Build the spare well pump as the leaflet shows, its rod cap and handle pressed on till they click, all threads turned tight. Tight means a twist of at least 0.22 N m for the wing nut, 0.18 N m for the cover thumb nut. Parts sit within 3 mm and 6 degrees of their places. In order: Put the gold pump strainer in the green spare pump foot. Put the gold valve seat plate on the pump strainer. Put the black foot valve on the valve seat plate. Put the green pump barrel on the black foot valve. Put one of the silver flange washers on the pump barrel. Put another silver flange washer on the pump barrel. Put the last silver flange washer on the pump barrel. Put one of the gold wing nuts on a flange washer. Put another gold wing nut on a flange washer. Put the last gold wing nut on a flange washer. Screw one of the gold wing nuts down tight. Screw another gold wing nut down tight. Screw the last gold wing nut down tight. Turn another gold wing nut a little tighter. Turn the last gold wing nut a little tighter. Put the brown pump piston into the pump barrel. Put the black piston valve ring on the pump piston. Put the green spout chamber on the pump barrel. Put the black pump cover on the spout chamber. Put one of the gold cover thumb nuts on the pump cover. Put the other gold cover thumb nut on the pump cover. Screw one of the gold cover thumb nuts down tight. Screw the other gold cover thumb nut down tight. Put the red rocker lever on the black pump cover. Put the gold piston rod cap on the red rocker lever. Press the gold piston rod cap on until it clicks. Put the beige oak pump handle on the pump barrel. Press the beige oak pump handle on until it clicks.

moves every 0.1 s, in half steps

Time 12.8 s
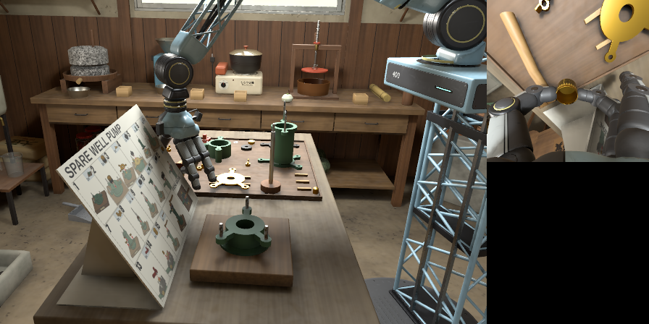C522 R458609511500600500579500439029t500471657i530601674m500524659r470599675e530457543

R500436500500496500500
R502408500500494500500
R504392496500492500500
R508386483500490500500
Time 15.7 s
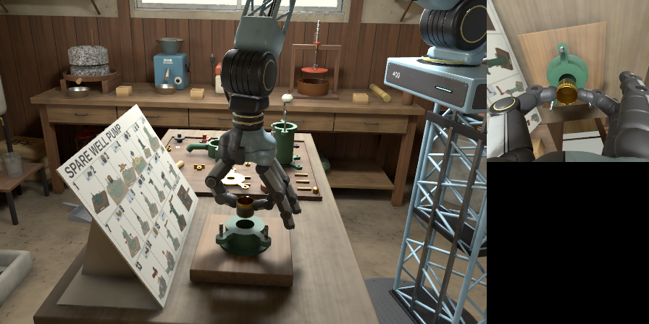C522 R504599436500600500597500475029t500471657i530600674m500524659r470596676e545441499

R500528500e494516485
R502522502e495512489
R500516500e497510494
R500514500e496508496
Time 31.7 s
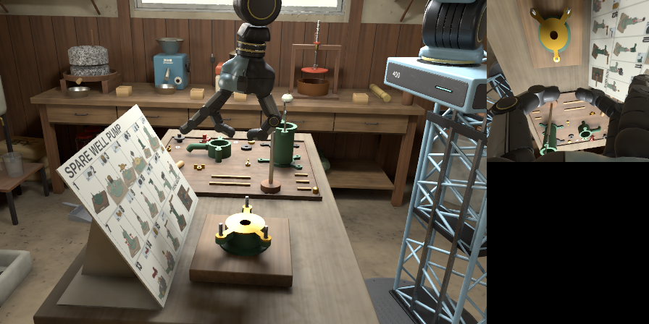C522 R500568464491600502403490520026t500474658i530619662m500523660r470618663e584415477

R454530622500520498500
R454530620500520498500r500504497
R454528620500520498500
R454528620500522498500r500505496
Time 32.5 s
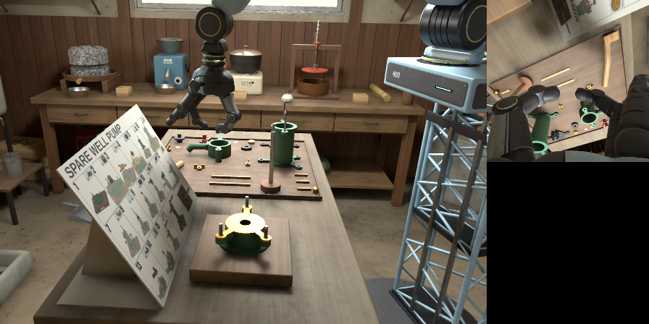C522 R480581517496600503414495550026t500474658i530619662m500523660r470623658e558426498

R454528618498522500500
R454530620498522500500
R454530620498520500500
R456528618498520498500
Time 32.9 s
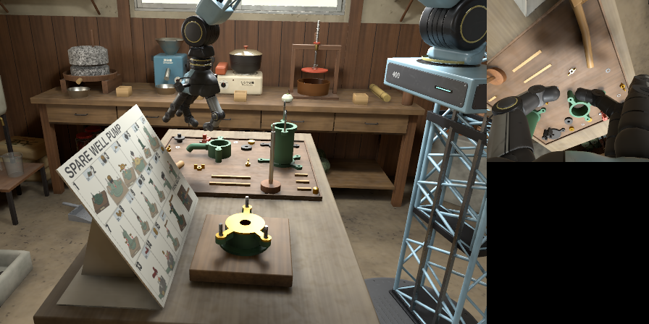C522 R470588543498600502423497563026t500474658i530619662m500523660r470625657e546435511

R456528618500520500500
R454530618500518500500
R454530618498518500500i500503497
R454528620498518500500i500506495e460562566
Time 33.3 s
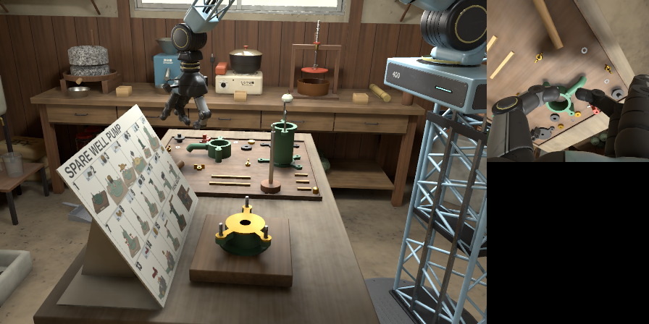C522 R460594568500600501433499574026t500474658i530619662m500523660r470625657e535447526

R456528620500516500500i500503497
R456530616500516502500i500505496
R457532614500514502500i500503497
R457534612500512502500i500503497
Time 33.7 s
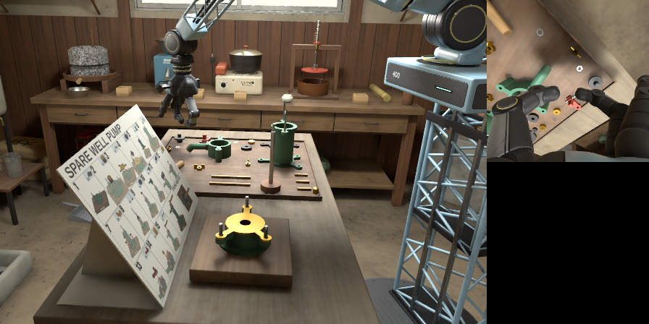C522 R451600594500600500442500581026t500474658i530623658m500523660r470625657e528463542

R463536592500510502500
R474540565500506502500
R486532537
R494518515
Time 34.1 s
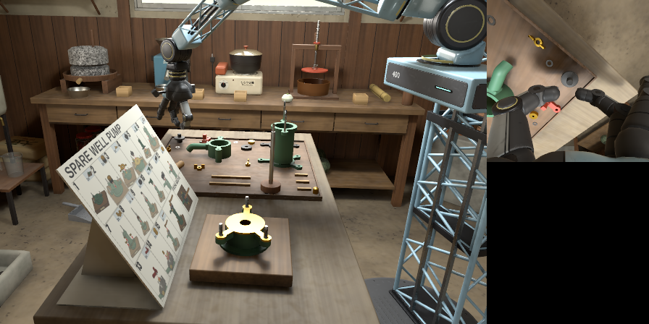C522 R445608610501600500446501584026t500474658i530625657m500523660r470625657e525477554

R498504504
hold
R500500500500502500500
hold
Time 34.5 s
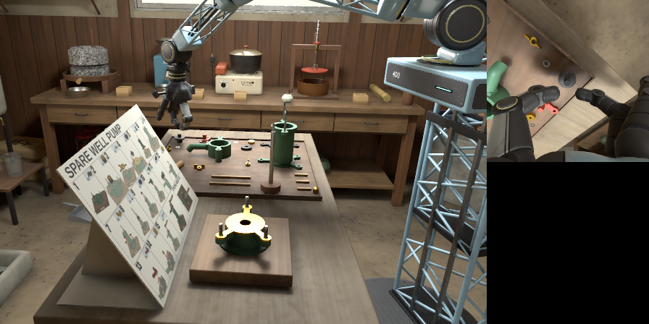C522 R445609611500600500446500584026t500474658i530625657m500523660r470625657e524478555

R500500500
hold
hold
R498520498
R496538496
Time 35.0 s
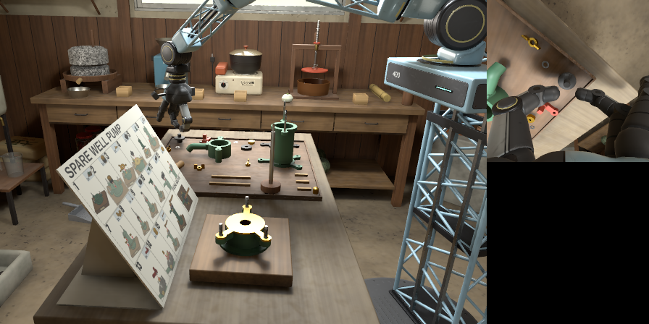C522 R445612610500600500447500585026t500474658i530625657m500523660r470625657e524479555

R496542498
R498532500
R502518500
hold
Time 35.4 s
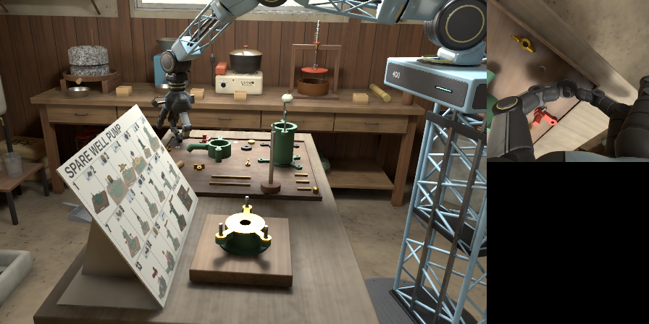C522 R444617610500600500447500585025t500474658i530625657m500523660r470625657e523485556

hold
Rt500502500m500499500
Rt500505500m500495500
Rt500508500
Rt500504500m500496500
Rt500503500m500496500
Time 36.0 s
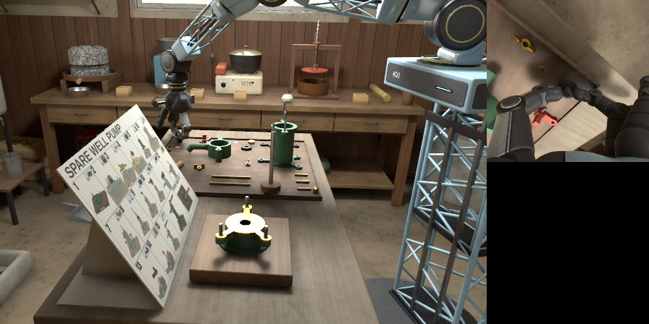C522 R444618610500600500447500585016t500479658i530625657m500519660r470625657e523485556

R500502500t500497500m500495500
Rt500498500m500500501
Rt500501499i500498502m500498499r500498502
Rt500504498i500494505m500495497r500494505
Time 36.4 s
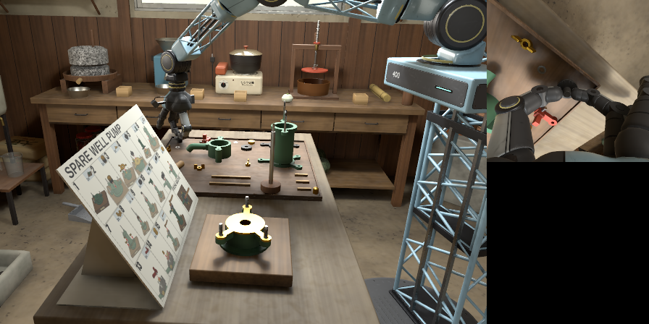C522 R444618610500600500447500585012t500479657i530624658m500515659r470624658e523485556

Rt500505498i500493506m500493496r500493506
R500498500i500492506r500492506
R500490500t500505498i500492506m500493497r500492506
R500482500i500492506r500492506
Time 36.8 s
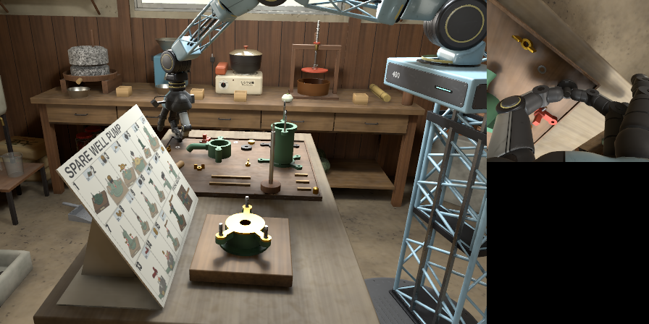C522 R444617610500600500447500585009t500481657i530614665m500514659r470614666e523484556

R500474500t500506498i500492505m500492497r500492505
R500470500i500492505r500492505
R500468500i500492505r500492505
R500470500i500492505m500491496r500492505e503482488
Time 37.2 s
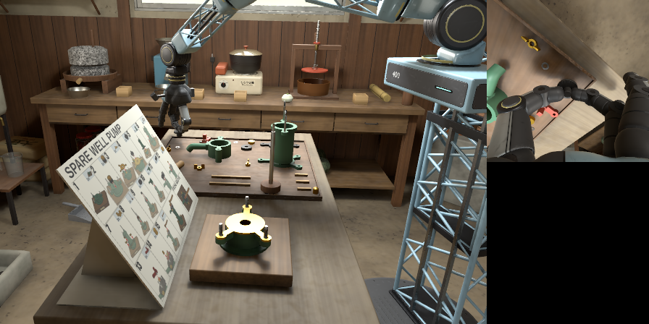C522 R444610610500600500447500585009t500482657i530604672m500514659r470604672e524480555

R500478500i500492504
R500492498i500493503
hold
Ri500497502
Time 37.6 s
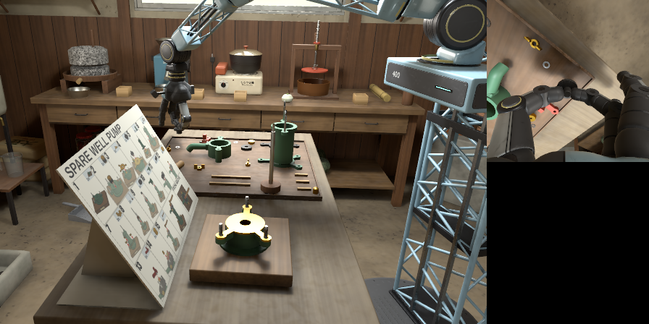C522 R444609610500600500447500585009t500482657i530597675m500514660r470600675e524478554

R500496496
R509482477500498500500
R517466454500496500500
R527456425500492500500
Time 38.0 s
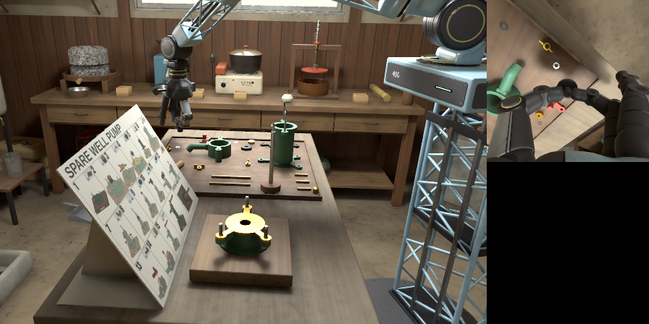C522 R447604603500600500445500584009t500482657i530595677m500514660r470600675e525473550

R533458403500490500500
R537462390500488498500
R540462384500488498500
R542462382500486498500
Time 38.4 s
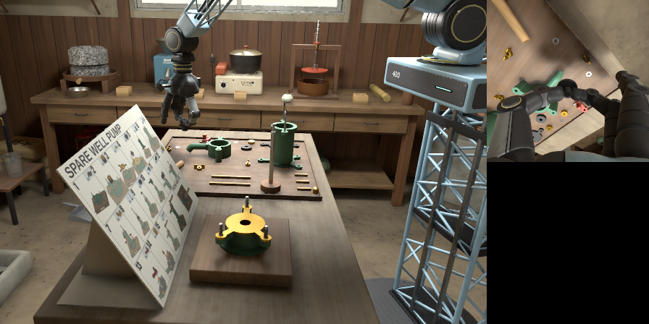C522 R455596579499600500438500578009t500482657i530595677m500514660r470599675e531456535

R542464384500484498500e535438424
R540466384500484498500e537444426
R540466384500484498500e540446432
R542464384498484498500e544448437
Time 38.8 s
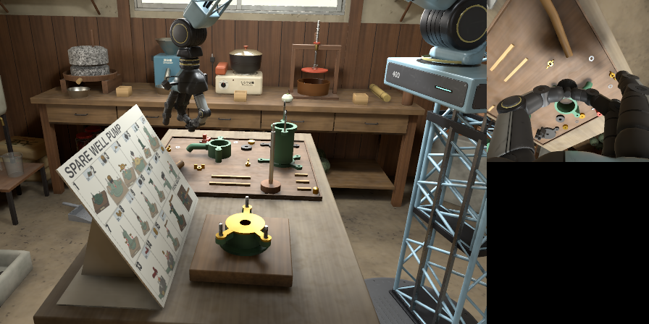C522 R462589557500600500430499571009t500482657i530595677m500514660r470599675e539442519

R542464384498482498500
R540464384500482498500
R540464384500482498500
R540464382500482500500
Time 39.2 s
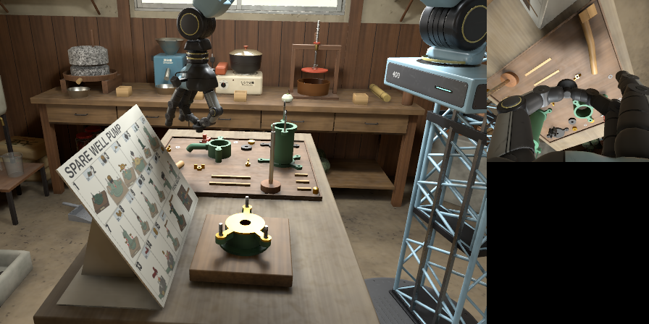C522 R472581528500600500420500560009t500482657i530595677m500514660r470599675e550432506

R542466384500482500500
R542466384498482498500
R540466384498480498500
R540464384500480498500
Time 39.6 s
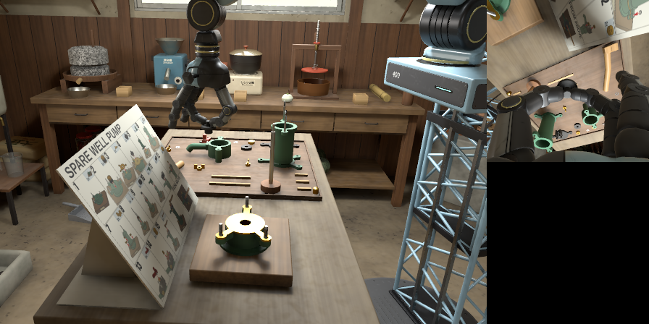C522 R481573502500600500412500547009t500482657i530595677m500514660r470599675e561424495

R542464384500482498500e552476448
R540464384500482500500e552478452
R540466384500482500500e551482458
R542466384498482498500e549484461
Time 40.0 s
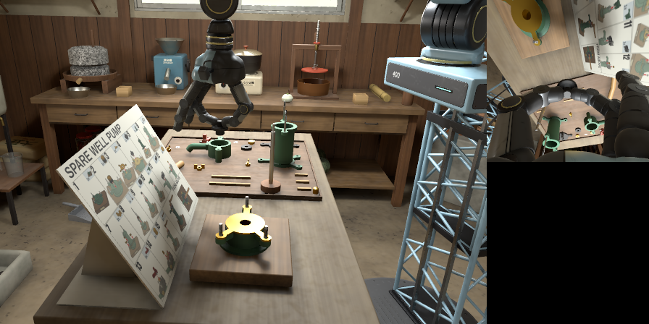C522 R490566477500600500406500535009t500482657i530595677m500514660r470599675e573419485

R542466384498484498500e547486463
R540468384500484500500
R540474384500484500500
R539500386500484500500
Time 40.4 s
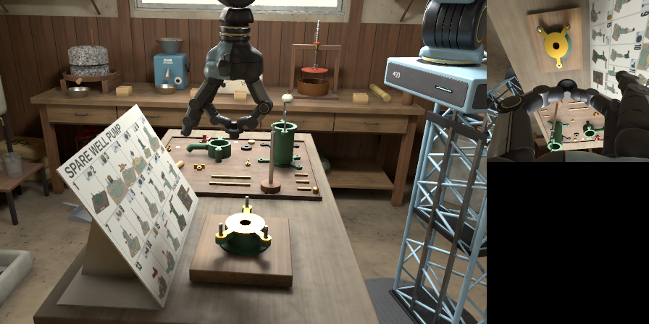C522 R499560451500600500403500523009t500482657i530595677m500514660r470599675e583416476

R538532396500484500500
R527574423498486500500
R517606454498488500500
R506618481498488500500
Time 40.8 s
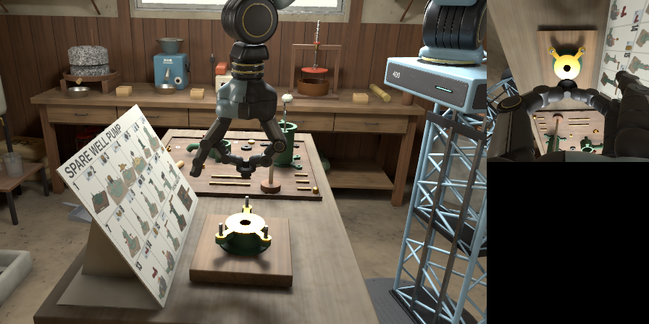C522 R504578436500600501401500512009t500482657i530595677m500514660r470599675e581425466

R500614496498490500500
R500594504498494500500
R502570504
R500540504
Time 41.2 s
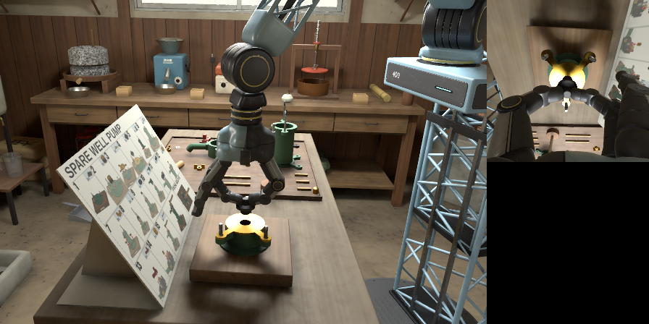C522 R504596436501600500400500508009t500482657i530595677m500514660r470599675e571437462

R500518502
R500504502
hold
hold
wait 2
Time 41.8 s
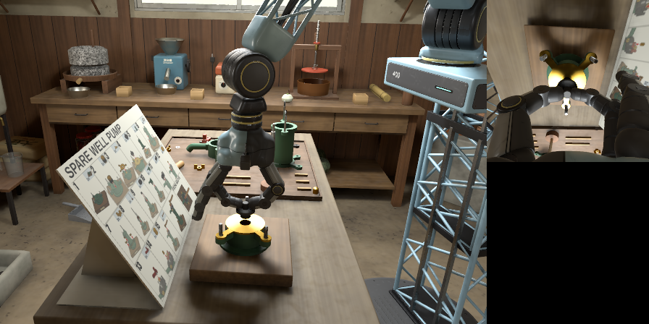C522 R504598436500600500400500508009t500482657i530595677m500514660r470599675e570438461

R500504500
R500508500
R498510500
R498510500
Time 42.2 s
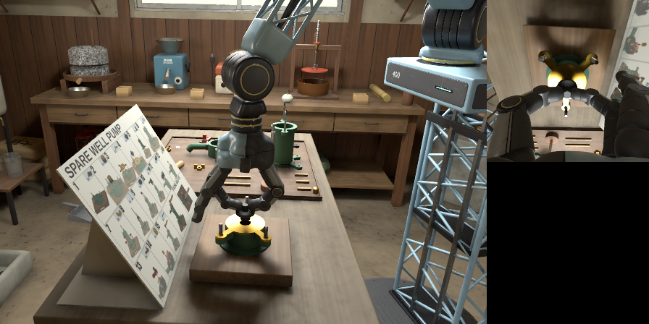C522 R504599436500600500400500508009t500482657i530595677m500514660r470599675e570439461

R500512502
R502514502
R502514500
R500512500
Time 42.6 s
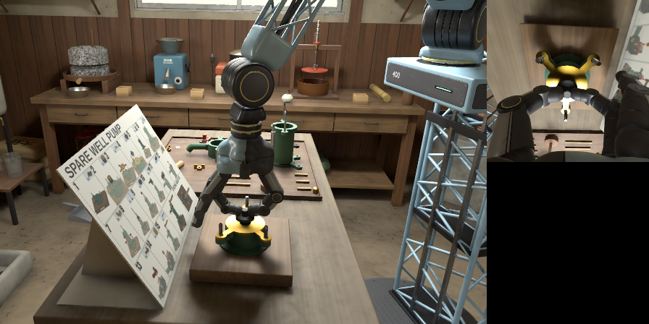C522 R504602436500600500400500508009t500482657i530595677m500514660r470599675e568441460

R500510500
R500508500
hold
hold
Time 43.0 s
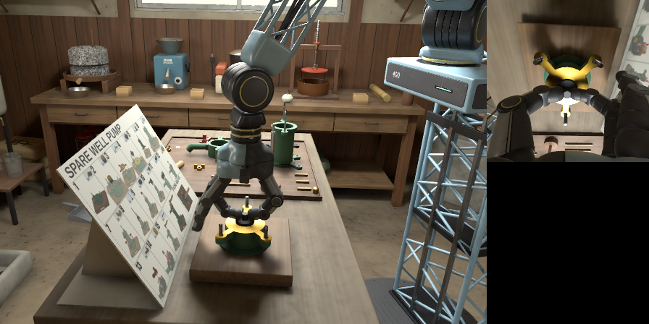C522 R504604436500600500400500508009t500482657i530595677m500514660r470599675e567442460

hold
Rt500503499m500495497
Rt500499500m500499500
Rm500501500
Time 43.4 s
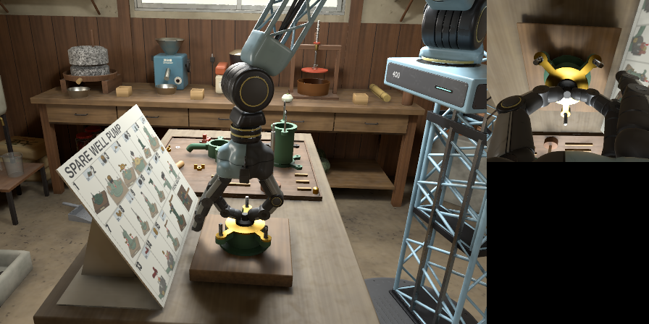C522 R504604436500600500400500508011t500481658i530595677m500515660r470599675e567442460

hold
Rt500499499m500501499
hold
Rt500495500i500502499m500505500r500502499
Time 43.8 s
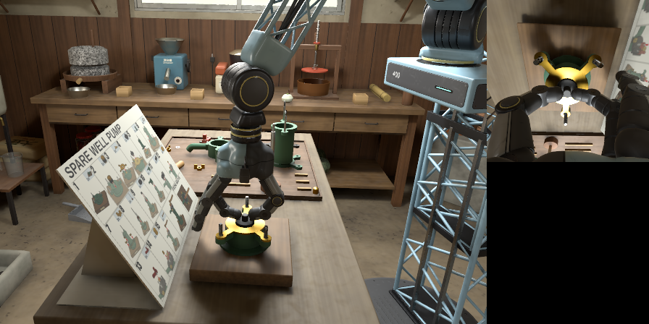C522 R504604436500600500400500508013t500479657i530595677m500516659r470599675e568442460

Rt500493500i500515491m500508500r500513492
Rt500495501i500521488r500519488
Ri500522486r500517488
Ri500515489r500511491
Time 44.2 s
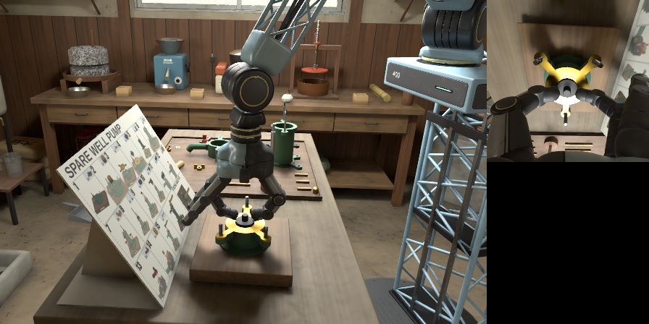C522 R504604436500600500400500508026t500474658i530618663m500523660r470618663e568442460

Rr500508494
R500494502i500505496
R500484502t500501500r500503497
R500472500i500502498r500502498
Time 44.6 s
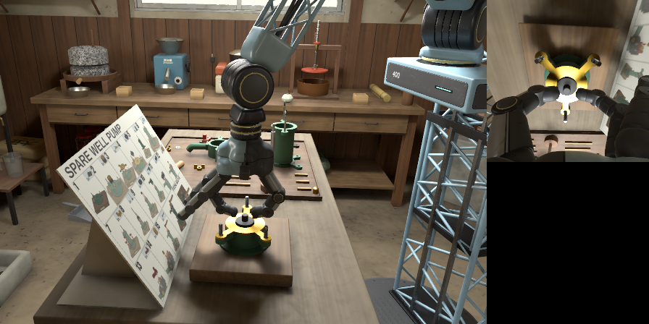C522 R504602436500600500400500508027t500474658i530623658m500524660r470623658e568441461

R500462500e520478500
R502468500
hold
R500498500
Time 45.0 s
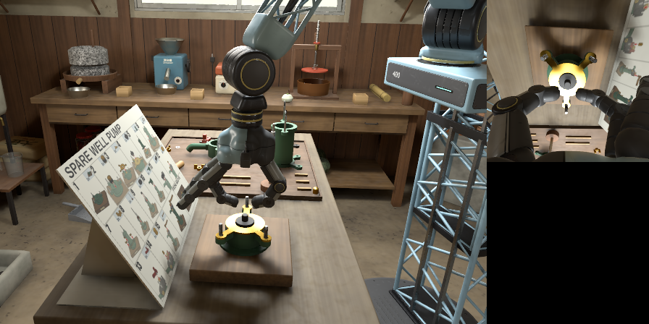C522 R504597436500600500400500509026t500474658i530625657m500524660r470624657e571437461

hold
hold
Rt500497503i500499501m500503503r500499501
Rt500484513i500491507m500516513r500491507
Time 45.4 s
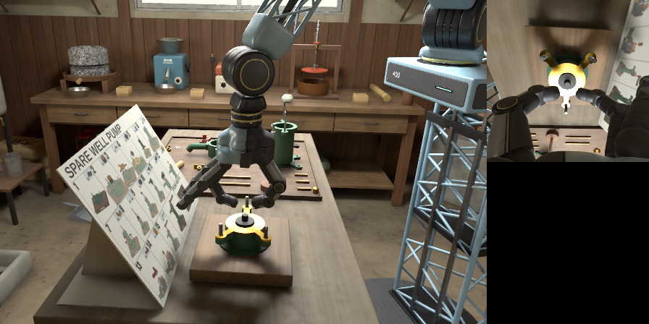C522 R504597436500600500400500509030t500473660i530624658m500526662r470624658e571438461

Rt500461521i500479515m500541520r500479515
Rt500446516i500473517m500551515r500472518
Rt500453506i500475514m500543505r500476514
Rt500468497
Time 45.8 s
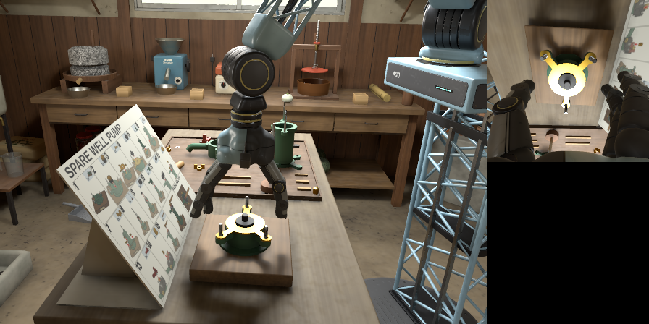C522 R504597436500600500400500508139t500418679i530595676m500581680r470595676e571438461

Rt500484496i500493503m500514497r500493503
hold
hold
R507490527t500502500i500496500m500496500r500496500
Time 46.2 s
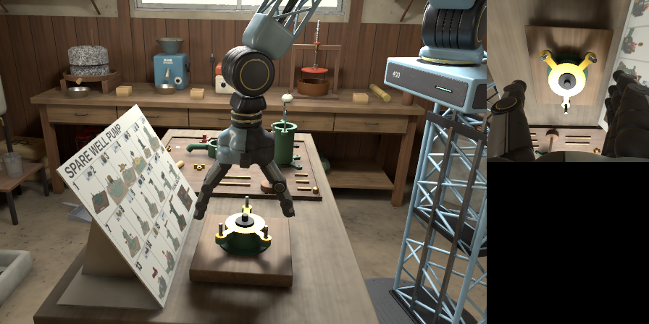C522 R504597436500600500400500508152t500408676i530590678m500590678r470590678e571438461

R513480558t500506500i500493500m500492500r500493500
R518472585t500509500i500491500m500490500r500491500
R523472599t500510500i500491500m500490500r500491500
R526472608t500509500i500490500m500490500r500490500
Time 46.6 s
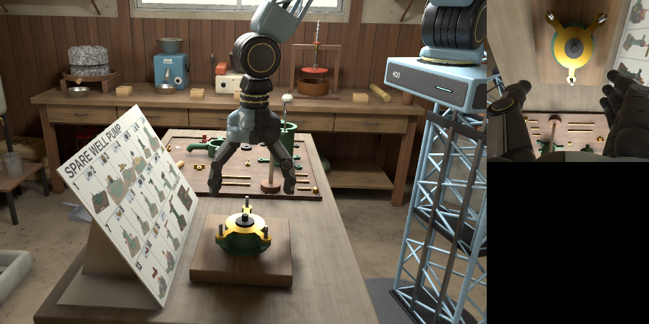C522 R509591455500600500400500508134t500419677i530578679m500576678r470578679e572428471

R527470614t500508500i500490500m500490500r500490500
R529468618t500507499i500490499m500489499r500490499
R527470618t500506499i500490500m500496500r500490500
R527470618t500507499i500496500m500496500r500496500
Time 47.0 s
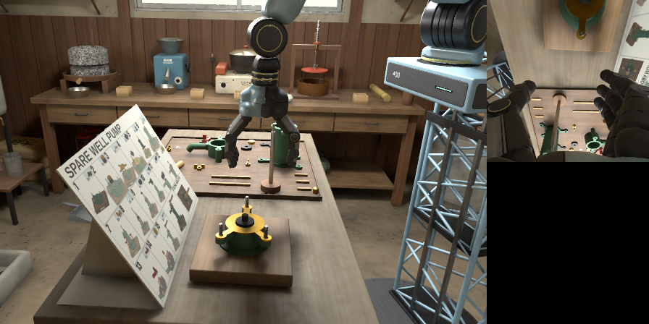C522 R515584481499600499400499508116t500427676i530566678m500567678r470566678e573417487

R527470616t500508499i500496500m500497500r500496500
R529470616t500500501r500498500
R529472616t500509501i500491500m500491500r500491500
R527472616t500501500i500499500m500499500r500499500
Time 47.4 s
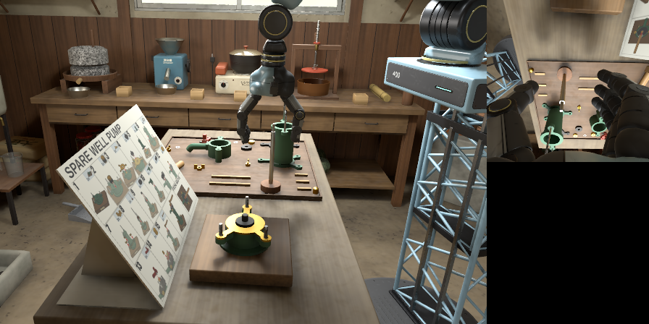C522 R521578506499600499400500508103t500434677i530560678m500560678r470560678e576408503

R527470616t500503499
R529470616
R529470616e526476557
R527470618e526478555
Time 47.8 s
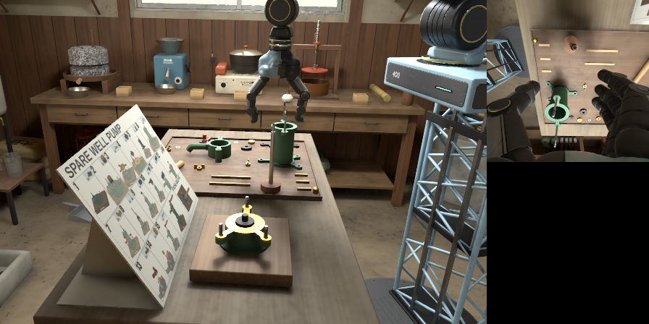C522 R528571532500600499400500508105t500435676i530562678m500563678r470562678e581402519

R527472616e526480555
R527476612
R526484606
R519498583
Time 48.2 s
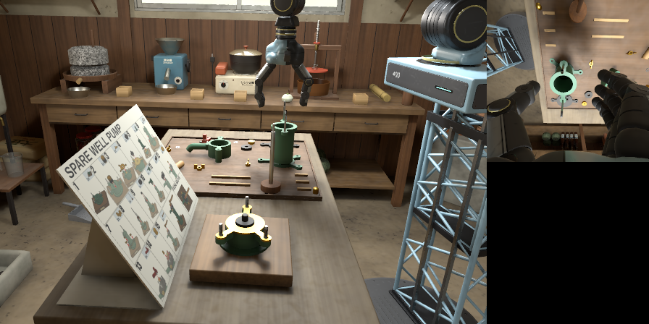C522 R534567555499600499400500508105t500435676i530562678m500563678r470563678e587398531

R514512556
R507512529
R503506512
hold
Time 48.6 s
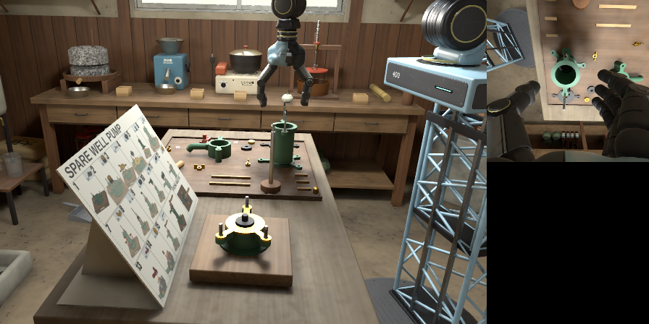C522 R535569561500600500400500508105t500435676i530562678m500563678r470563678e585399536

R500500502
R498500502500498500500
R500500500
hold
